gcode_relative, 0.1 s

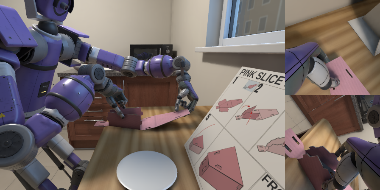R 392 23 59, 50 7 -86, -14 99 0, 41, tips 15 8 124, 15 85 125, 6 43 75, -9 31 73. L 636 74 58, -46 -47 -75, -87 8 48, 12, tips 15 -28 125, 15 -66 126, 6 -44 74, -9 -31 73. Base. Camera 594 -600 310, -18 95 -26, 98 18 -1

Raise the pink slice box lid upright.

T1 G91 G1 X0.0 Y0.0 Z0.0 A0.0 B0.0 C0.0 S39.5
T2 G91 G1 X-6.7 Y-0.1 Z18.6 A-0.9 B-0.8 C-4.1 S12.2
